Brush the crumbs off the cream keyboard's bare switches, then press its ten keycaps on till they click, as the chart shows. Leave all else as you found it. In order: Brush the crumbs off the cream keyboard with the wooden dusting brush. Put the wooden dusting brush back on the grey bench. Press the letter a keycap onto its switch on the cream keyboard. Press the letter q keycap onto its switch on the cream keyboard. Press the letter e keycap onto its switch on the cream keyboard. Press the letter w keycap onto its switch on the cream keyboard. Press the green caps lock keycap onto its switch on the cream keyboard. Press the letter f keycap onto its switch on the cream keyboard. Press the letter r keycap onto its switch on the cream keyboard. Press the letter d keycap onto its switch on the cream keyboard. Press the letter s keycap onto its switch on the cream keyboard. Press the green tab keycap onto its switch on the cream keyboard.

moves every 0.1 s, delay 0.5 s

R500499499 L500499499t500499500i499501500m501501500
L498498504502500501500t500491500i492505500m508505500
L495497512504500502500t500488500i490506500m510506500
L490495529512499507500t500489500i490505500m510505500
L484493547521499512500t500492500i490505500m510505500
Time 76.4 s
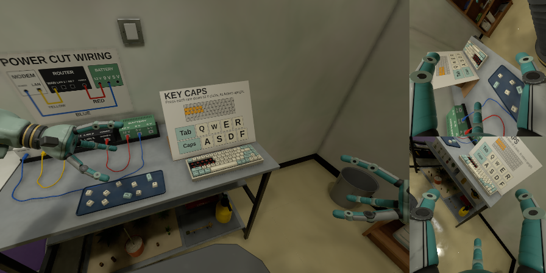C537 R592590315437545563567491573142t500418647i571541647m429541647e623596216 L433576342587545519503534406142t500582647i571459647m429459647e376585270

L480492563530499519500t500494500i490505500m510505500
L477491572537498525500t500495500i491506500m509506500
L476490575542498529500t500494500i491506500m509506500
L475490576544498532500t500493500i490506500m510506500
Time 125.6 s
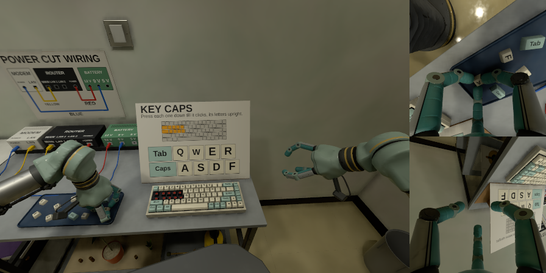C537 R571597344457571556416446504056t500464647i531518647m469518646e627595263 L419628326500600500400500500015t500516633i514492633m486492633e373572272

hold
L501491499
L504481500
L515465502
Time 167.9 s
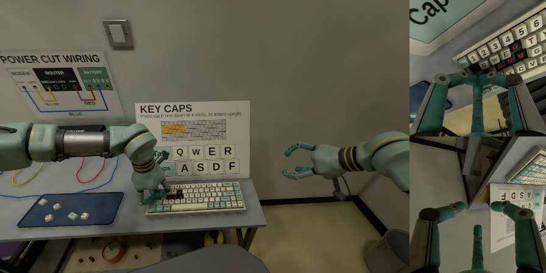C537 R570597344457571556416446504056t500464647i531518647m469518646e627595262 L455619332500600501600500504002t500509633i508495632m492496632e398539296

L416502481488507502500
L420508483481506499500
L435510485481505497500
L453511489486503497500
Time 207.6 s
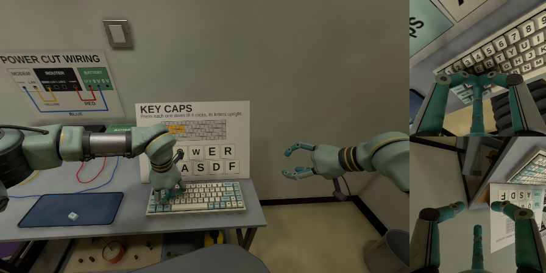C537 R571597344457571556416446504056t500464647i531518647m469518646e627595263 L470621334500600500600500504000t500508633i506497633m493496633e408545302

L467474492509503500500t500508500i506496499m494496499
L448463487519507500500t500512501i511493499m490494499
L428466482527511502500t500510500m490494500
L416475479531514505500
L410486478524516509500
L409492479514517512500
L408496480498517511500
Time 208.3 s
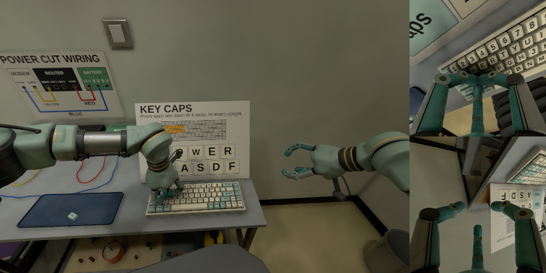C537 R570597344457571556416446504056t500464647i531518647m469518646e627595262 L464618332500600504600500502007t500513633i509495632m491495632e400541297

L407500482484517509500
L408506484473515503500
L414511485469514498500
L430513487474511495500
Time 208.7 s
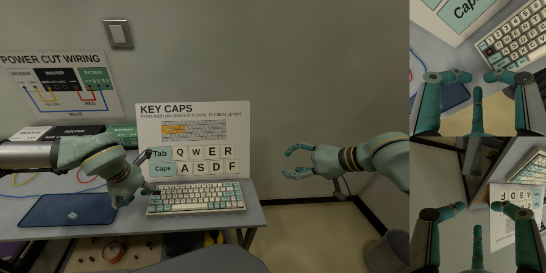C537 R571597344457571556416446504056t500464647i531518647m469518646e627595263 L440610329498594533599506488024t500520633i517490633m482490633e377535278

L449511490483508495500
L470507493
hold
hold
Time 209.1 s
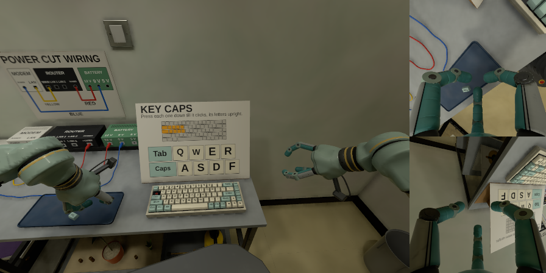C537 R571597344457571556416446504056t500464647i531518647m469518646e627595263 L414610324494597524595513472025t500520633i517490633m482490633e368533265

L499499499499500500500
hold
hold
hold
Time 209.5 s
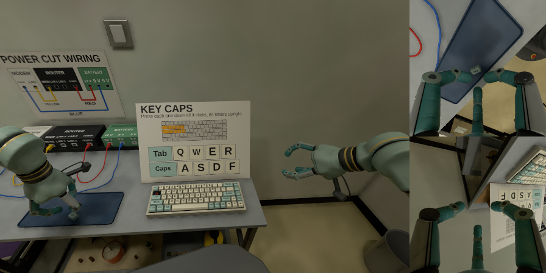C537 R571597344457571556416446504056t500464647i531518647m469518646e627595263 L396614321500600501592501461025t500520633i517490633m482490633e365534260

L500505499
L500512499
L501524500
L502532500
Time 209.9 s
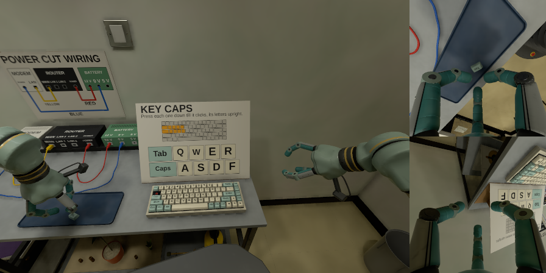C537 R571597344457571556416446504056t500464647i531518647m469518646e627595263 L395615321500600499592500461025t500520633i517490633m482490633e365534261

L502533500
L501527499501500500500
L500516499
L500508499
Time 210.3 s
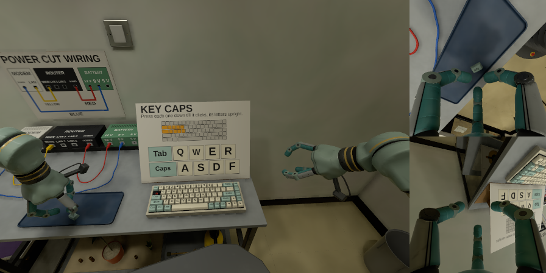C537 R571597344457571556416446504056t500464647i531518647m469518646e627595263 L395617321500600499592500461025t500520633i517490633m482490633e365536261

hold
L500500499t500495500i496502500m504502500
Lt500494500
Lt500495500i496503500m504503500
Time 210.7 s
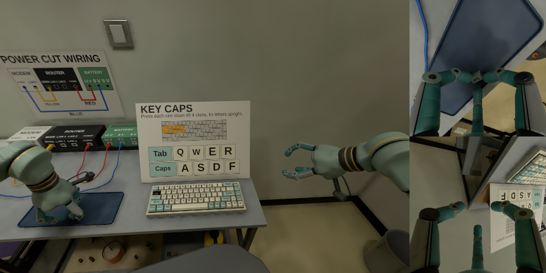C537 R571597344457571556416446504056t500464647i531518647m469518646e627595263 L395626321500600499592500461025t500520633i517490633m482490633e365541263

Lt500496500i496503500m504503500
Lt500500499i498501499m502501499
Li497501497m503501497
hold
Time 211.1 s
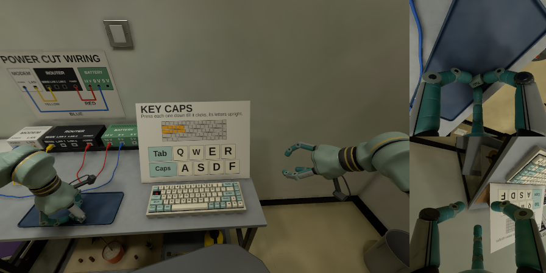C537 R571597344457571556416446504056t500464647i531518647m469518646e627595263 L395628321500600500592500461020t500518633i516491633m484491633e365542263

Lm503501498
hold
Li497500499
hold
